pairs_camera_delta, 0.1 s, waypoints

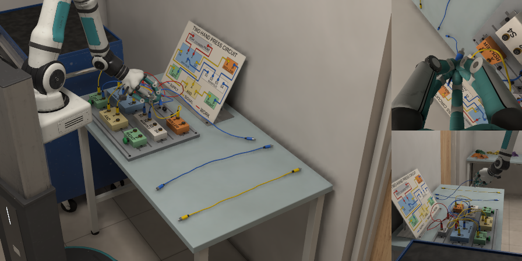R -153 -129 2241, 77 55 32, -11 -37 92, 6, tips 0 -12 146, 9 -3 146, 7 9 146, -5 9 146, -10 -5 146. Base. Camera 1346, 0 -83 -55

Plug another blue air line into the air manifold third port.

position x=-22 y=+16 z=+51 rotation rx=+17.1 ry=-1.4 rz=+5.6 grip=-6 thumb thumb_x=+0 thumb_y=+5 thumb_z=-3 index index_x=-5 index_y=+2 index_z=-3 middle middle_x=-4 middle_y=-5 middle_z=-3 ring ring_x=+4 ring_y=-7 ring_z=-4 little little_x=+5 little_y=+3 little_z=-3 | base forward=+0 left=+0 turn_left=-0.1
